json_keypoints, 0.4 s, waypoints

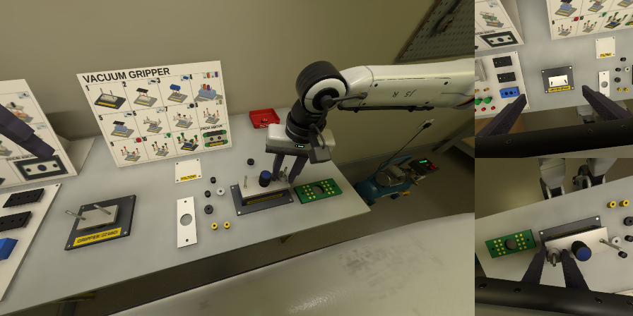R 346 -203 905, 0 0 -100, 40 92 0, 35. L 401 331 1083, 0 0 -100, 0 -100 0, 128. Base. Head -14 51. Camera 144 -18 1287, 61 -15 -78, -24 -97 0
{"right": {"points": [346.5, -202.1, 1024.8, 335.4, -227.6, 905.0, 357.0, -177.4, 904.7]}, "left": {"points": [400.7, 330.8, 1203.2, 400.7, 256.8, 1083.2, 400.7, 404.8, 1083.2]}, "base": [0.0, 0.0, 0.000], "head": [-0.247, 0.890]}

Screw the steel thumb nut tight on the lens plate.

{"right": {"points": [347.1, -201.9, 1025.3, 347.9, -212.2, 905.3, 346.0, -192.3, 905.3]}, "left": {"points": [400.7, 330.7, 1202.5, 400.7, 256.7, 1082.5, 400.7, 404.7, 1082.6]}, "head": [-0.247, 0.887]}
